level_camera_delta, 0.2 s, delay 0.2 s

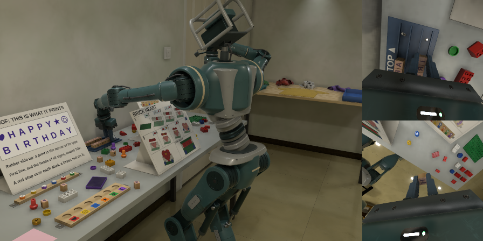R 172 289 1943, -1 100 0, -29 0 96, 19. L -374 600 1770, 12 97 23, 88 0 -47, 19. Base. Camera 633, 1 27 96, 100 -2 0

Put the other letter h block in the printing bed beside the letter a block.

R500500500500500500491 L501500500499500500511 B500500500
